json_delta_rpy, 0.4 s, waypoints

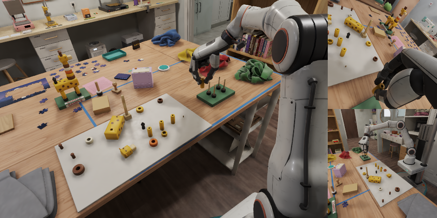R 618 -224 136, 3 3 -100, 70 71 4, 8, tips 21 50 176, 34 79 179, 8 80 178, -14 59 80, -31 59 72. Base. Camera 36 286 586, 69 -36 -63, -50 -86 -7

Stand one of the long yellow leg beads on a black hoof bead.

{"arm": {"position": {"x": 17.0, "y": -57.7, "z": 16.7}, "rotation": {"roll": -0.3, "pitch": 0.1, "yaw": -0.1}, "grip": 0.00, "thumb": {"thumb_x": 1.7, "thumb_y": 11.9, "thumb_z": -3.7}, "index": {"index_x": -1.7, "index_y": -7.5, "index_z": -2.5}, "middle": {"middle_x": -0.2, "middle_y": -5.1, "middle_z": -2.1}, "ring": {"ring_x": -1.0, "ring_y": 2.7, "ring_z": -1.3}, "little": {"little_x": 0.5, "little_y": 0.0, "little_z": -0.3}}, "base": {"forward": 0.1, "left": 0.0, "turn_left": 0.0}}
